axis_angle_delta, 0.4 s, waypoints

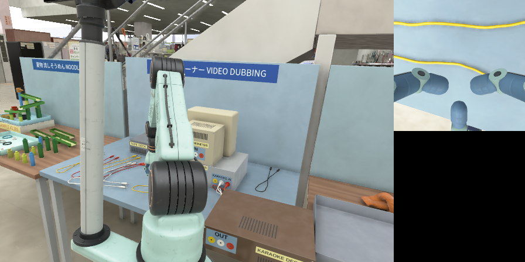R 385 349 72, 0 0 -100, -10 -100 0, 26, tips 0 -21 133, 18 11 133, -18 10 133. Base. Camera -430 -239 622, 87 41 -29, 44 -90 4

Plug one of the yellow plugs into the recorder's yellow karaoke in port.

position: 0.4 -15.5 -0.8; rotation: 0.00 0.00 1.00 11.2; gripper: 2.6; thumb: 0.0 0.0 0.0; index: 0.0 0.0 0.0; middle: 0.0 0.0 0.0
base: 0.0 0.0 0.0
